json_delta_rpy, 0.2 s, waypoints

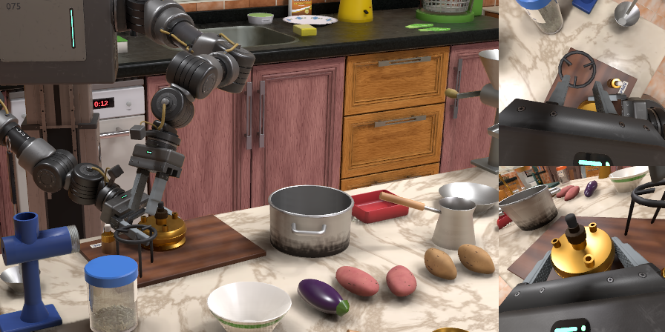R 606 288 39, 54 78 -33, 82 -57 0, 105. L 702 256 132, 39 -31 -87, -76 -63 -12, 44. Camera 2256 312 759, -94 10 -33, 10 100 1

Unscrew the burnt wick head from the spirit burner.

{"right": {"position": {"x": -0.1, "y": 0.3, "z": -0.2}, "grip": 0.86}, "left": {"position": {"x": -23.9, "y": 7.8, "z": -2.4}, "rotation": {"roll": 7.1, "pitch": 4.7, "yaw": -6.2}}}
